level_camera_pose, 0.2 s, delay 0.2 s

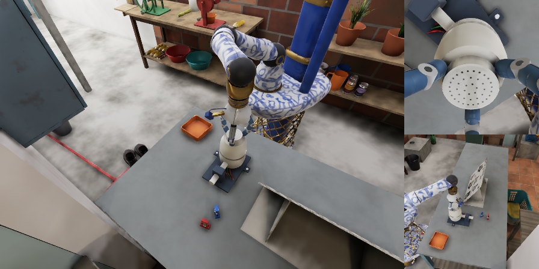R 87 545 464, 0 100 0, 32 0 95, 56, tips 0 -37 147, 31 17 147, -30 18 147. Camera 716, -4 76 65, 100 5 0
R522636366500600500532500595056t500500500i500500500m500500500

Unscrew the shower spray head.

R522636366500600500581500559063t500498500i502502500m496502500
